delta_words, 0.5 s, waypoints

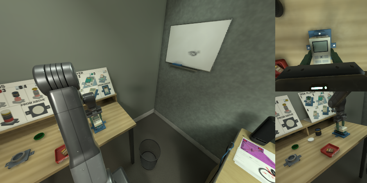R -343 596 542, 0 100 0, 81 0 58, 59. Camera 659, 0 51 86, 100 0 0

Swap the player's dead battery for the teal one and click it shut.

R down 25 near 1 tipaway 0 close 11
